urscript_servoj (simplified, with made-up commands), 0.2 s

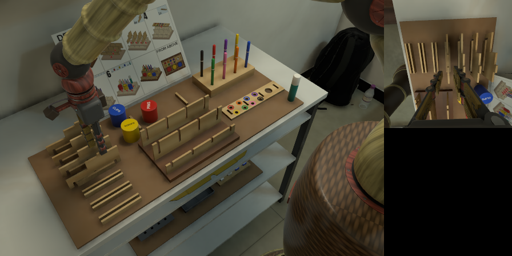R joints -12 41 27 68 0 43 124, 707 149 903, 0 0 -100, 93 -37 0, 30. Torso joints 309. Base. Camera 182 521 1604, 35 -58 -74, -86 -51 -1
servoj([-0.2151, 0.7139, 0.4747, 1.1876, 0.0041, 0.7557, 2.1588])
rq_move(197)
set_torso([0.309])
set_base([0.000, 0.000, 0.0000])

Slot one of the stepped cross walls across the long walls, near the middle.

servoj([-0.2147, 0.7272, 0.4765, 1.1805, 0.0046, 0.7473, 2.1581])
